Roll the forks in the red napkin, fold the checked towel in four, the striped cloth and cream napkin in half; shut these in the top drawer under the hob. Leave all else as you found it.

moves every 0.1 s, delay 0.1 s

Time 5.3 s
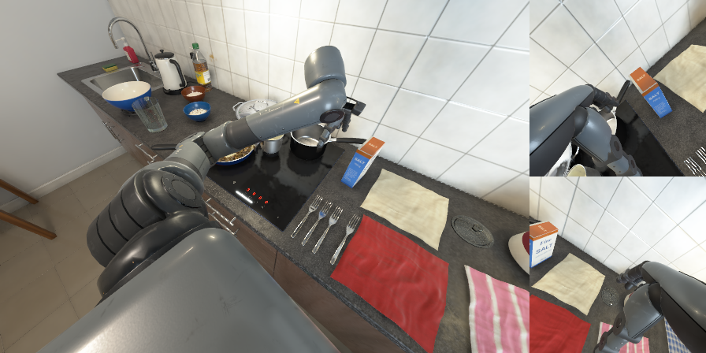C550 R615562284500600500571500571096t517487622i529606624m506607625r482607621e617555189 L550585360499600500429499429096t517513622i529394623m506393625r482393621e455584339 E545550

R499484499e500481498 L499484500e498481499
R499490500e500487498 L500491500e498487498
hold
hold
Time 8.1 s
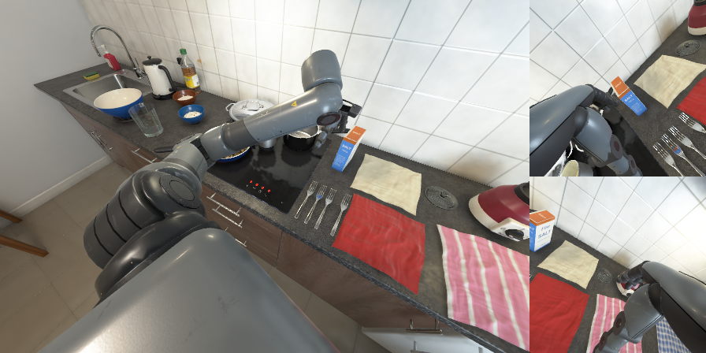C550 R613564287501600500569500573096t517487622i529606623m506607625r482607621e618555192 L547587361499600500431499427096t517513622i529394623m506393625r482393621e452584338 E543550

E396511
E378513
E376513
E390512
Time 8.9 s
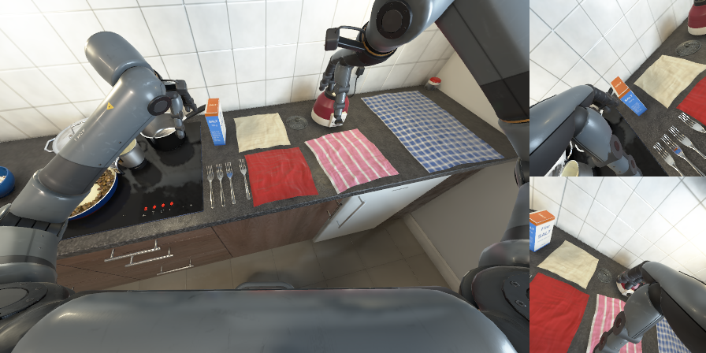C555 R541562351500600500498500600096t517487622i529606623m506607625r482607621e611553287 L441585358500600499502499400096t517513622i529394623m506393625r482393621e390582274 E499555

hold
hold
hold
hold
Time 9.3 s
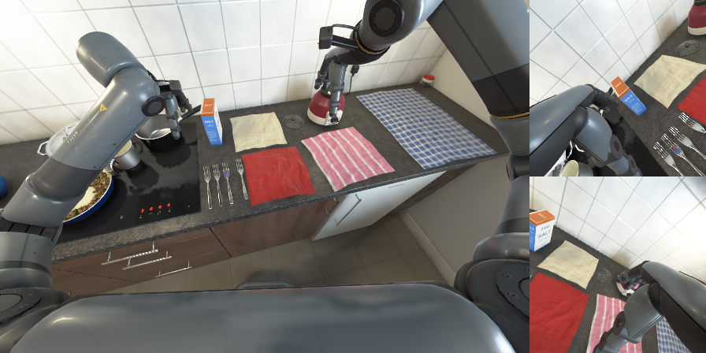C555 R539562352500600500497500600096t517487622i529606623m506607625r482607621e610553288 L439585357500600499503499400096t517513622i529394623m506393625r482393621e389582273 E498555

hold
R499500499500500501500
R497500499500501503500
R494501498499502506500
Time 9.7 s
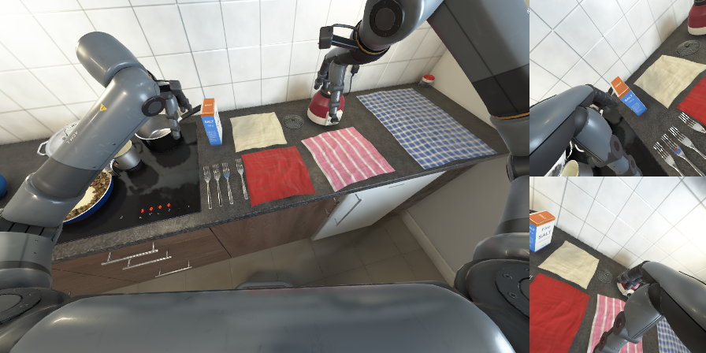C555 R539562352499600500497500600096t517487622i529606623m506607625r482607621e610553288 L439585357500600499503499400096t517513622i529394623m506393625r482393621e389582273 E498555

R491501497498502508500e502501498
R488501496498502511500e502501497
R486501495497504513500e502501497
R484500493495505516500e502505497
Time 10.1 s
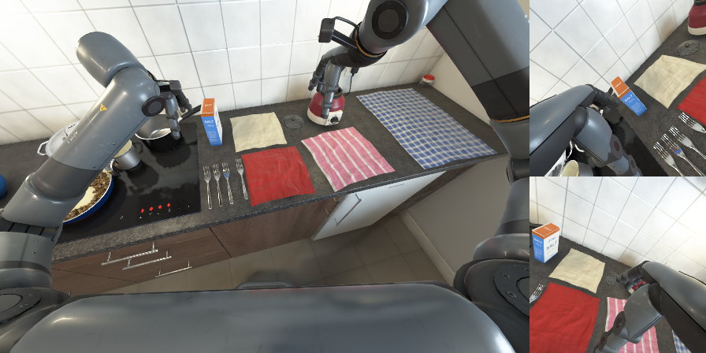C555 R534562350485599498501502600096t517487622i529606623m506607625r482607621e610554287 L439585357500600499503499400096t517513622i529394623m506393625r482393621e389582273 E498555

R481498492494506519500e503505496
R480497492493507521500e502505496
R479495491492508523500e505505493
R477492489489509526500e505507493
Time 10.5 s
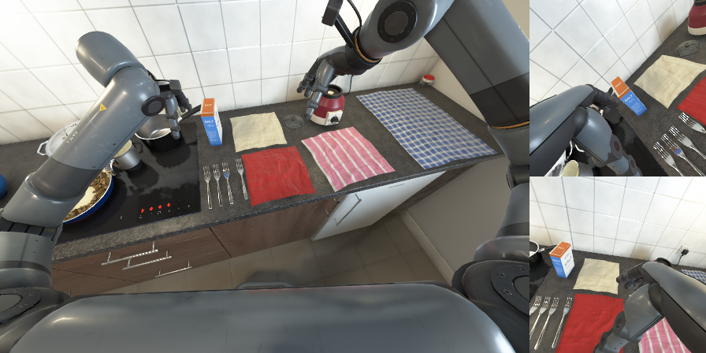C555 R524561347457590492508513599096t517487622i529606623m506607625r482607621e611556286 L439585357500600499503499400096t517513622i529394623m506393625r482393621e389582273 E498555

R477488489486510528500e505507493
R478485489484512530500e505506492
R480481490481513531500e506507491
R482478491478514533500e505508491
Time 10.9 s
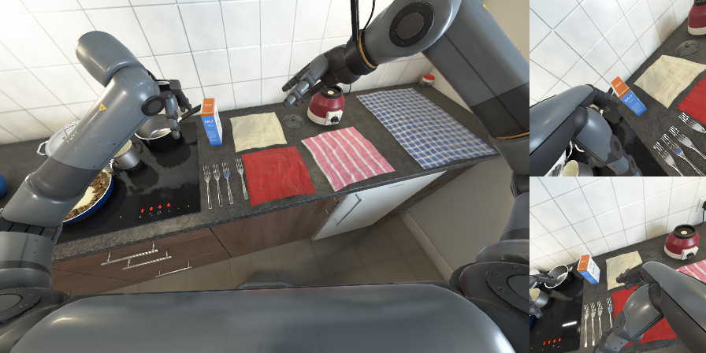C555 R513554342422560486513539591096t517487622i529606623m506607625r482607621e613558283 L439585357500600499503499400096t517513622i529394623m506393625r482393621e389582273 E498555

R486474493474514534500e504509491
R490472495471515535500e506508489
R494470499467516537500e505507489
R500469503463515538500e505508489
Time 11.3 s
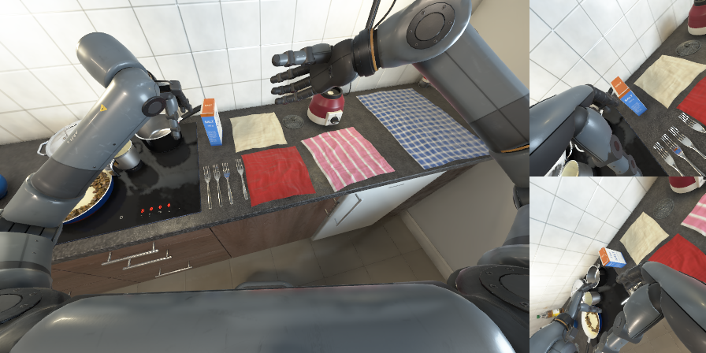C555 R506541339401507493500575566096t517487622i529606623m506607625r482607621e615561279 L439585357500600499503499400096t517513622i529394623m506393625r482393621e389582273 E498555

R506469508460515538500e505507489
R512471512457515539500e505507488
R517474516455514540500e505508487
R523479519453512540500e504508487
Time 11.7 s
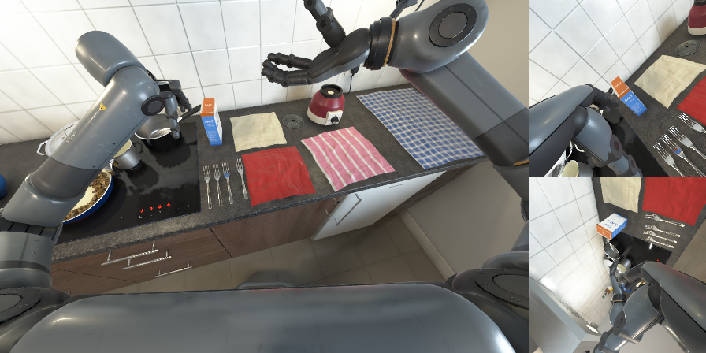C555 R511524346419452534452587509096t517487622i529606623m506607625r482607621e618564273 L439585357500600499503499400096t517513622i529394623m506393625r482393621e389582273 E498555

R526485521451510540500e504508487
R528490520451509540500e503509488
R528495518452507541500
R527498514453504541500
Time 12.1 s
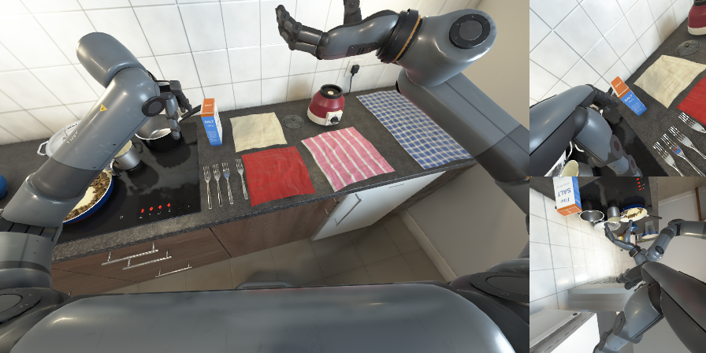C555 R523519355453454575414543472096t517487622i529606623m506607625r482607621e619567269 L439585357500600499503499400096t517513622i529394623m506393625r482393621e389582273 E498555

R525501510454501541500
R524502507456500541500e501511488
R522503505458499541500
R522504504459498542500
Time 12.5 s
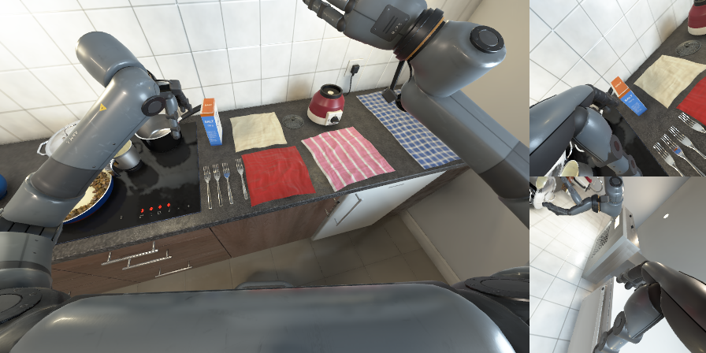C555 R535521360472493596412463472096t517487622i529606623m506607625r482607621e621570263 L439585357500600499503499400096t517513622i529394623m506393625r482393621e389582273 E498555

R521506503460497543500
R522506503462498544500
R522507503464498544500e499511487
R523508503465498545500e500508486
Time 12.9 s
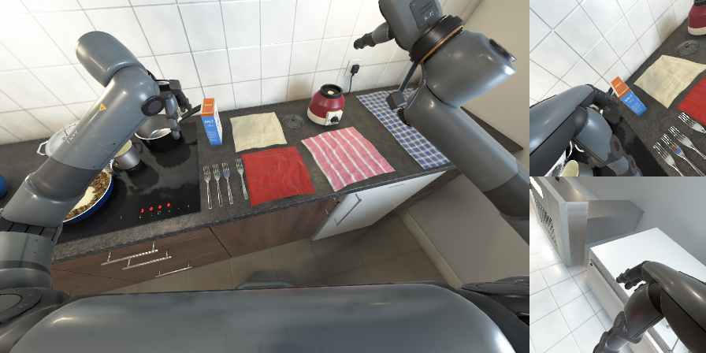C555 R544525362460528587457410509096t517487622i529606623m506607625r482607621e621575257 L439585357500600499503499400096t517513622i529394623m506393625r482393621e389582273 E498555

R527512506464500547500e500508486
R534523513463506545500
R539538521465512530500e501503489
R536552523471514507500e501499495
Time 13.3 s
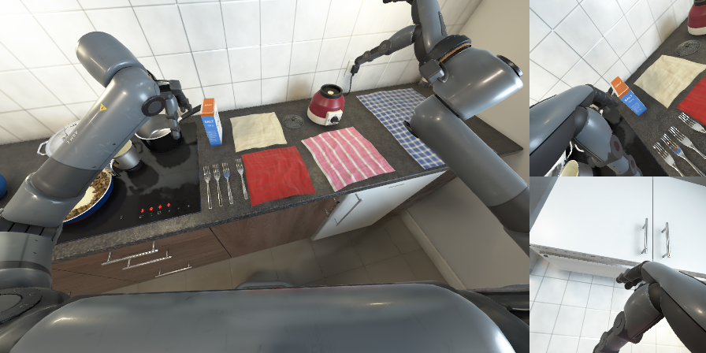C555 R557533366441538571520421558096t517487622i529606623m506607625r482607621e621578250 L439585357500600499503499400096t517513622i529394623m506393625r482393621e389582273 E498555

R527557519477511489500e501497501
R520555513480505480500e501496504
R515550506482500478500e501496505
R512546500483497479500e501496504
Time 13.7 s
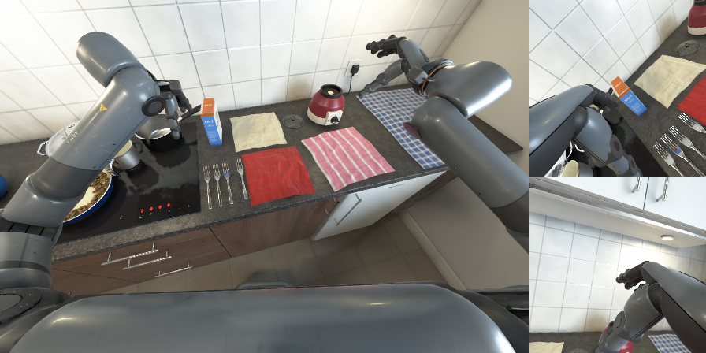C555 R569559372458569559518442579096t517487622i529606623m506607625r482607621e622577250 L439585357500600499503499400096t517513622i529394623m506393625r482393621e389582273 E498555

R510544495484495480500e501496503
R508541492484492482500e501496503
R506537489485491484500e501496503
R505532487486490485500e501496503
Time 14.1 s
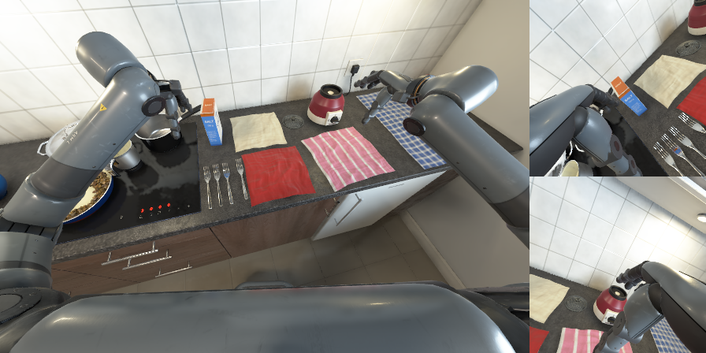C555 R574580369478591534494463593096t517487622i529606623m506607625r482607621e622575251 L439585357500600499503499400096t517513622i529394623m506393625r482393621e389582273 E498555

R503529486487488487500e501497502
R502526486488488489500e500497504
R502522486490489491500e500497503
R501518486491489492500e501497501
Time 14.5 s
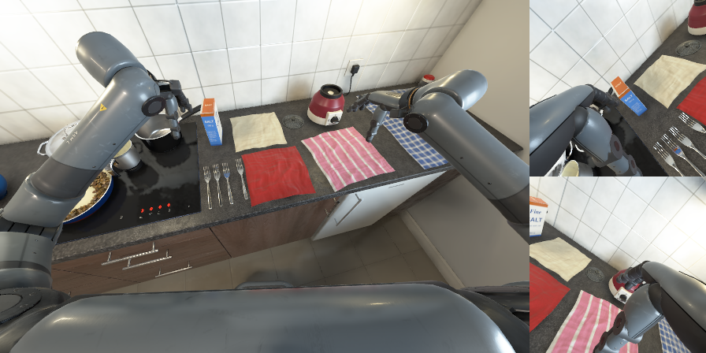C555 R575591363490598516475481595096t517487622i529606623m506607625r482607621e622574252 L439585357500600499503499400096t517513622i529394623m506393625r482393621e389582273 E498555

R501515487492489493500e500498503
R500512489493491495500e500498503
R500510490494492496500e501498500
R500508492496494497500e500499501
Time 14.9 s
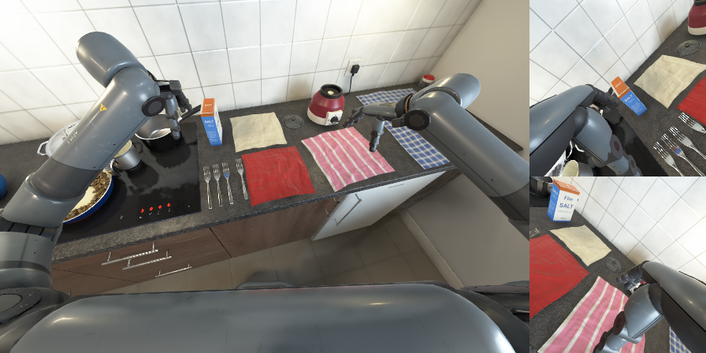C555 R576598357497600504459495591096t517487622i529606623m506607625r482607621e622574253 L439585357500600499503499400096t517513622i529394623m506393625r482393621e389582273 E498555

R500505494497496498500e500500501
R500503496498497499500
hold
hold
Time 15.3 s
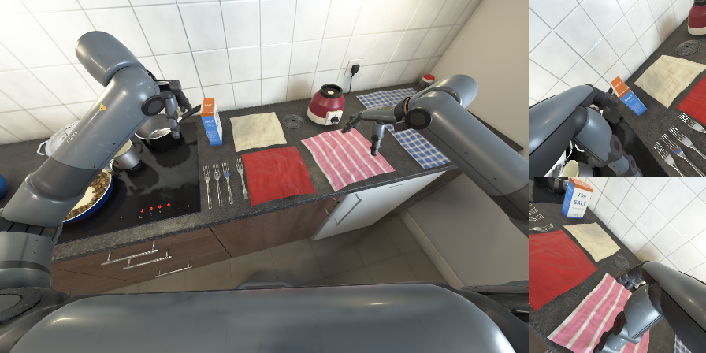C555 R576600355500600500454500589096t517487622i529606623m506607625r482607621e622573253 L439585357500600499503499400096t517513622i529394623m506393625r482393621e389582273 E498555

hold
hold
Lr501511502
Lr504542495
